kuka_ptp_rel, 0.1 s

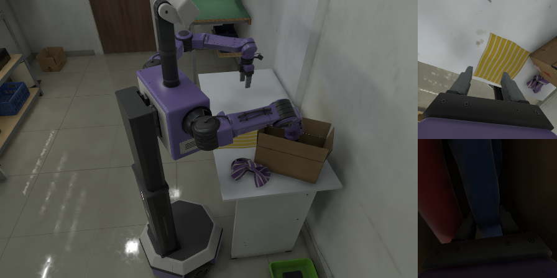R joints 97 13 28 67 112 66 65, 532 -232 37, -20 -16 -97, -75 -61 26, 50. L joints 100 42 81 87 64 106 -1, 564 206 281, 0 0 -100, -20 -98 0, 64. Torso joints 799. Base. Camera -275 -878 1102, 36 64 -68, 87 -49 -1

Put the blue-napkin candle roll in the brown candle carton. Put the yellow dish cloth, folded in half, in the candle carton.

R: PTP_REL {A1 -0.12, A2 -0.03, A3 0.02, A4 -0.17, A5 0.00, A6 0.03, A7 -0.07}
R: GRIP(39.7)
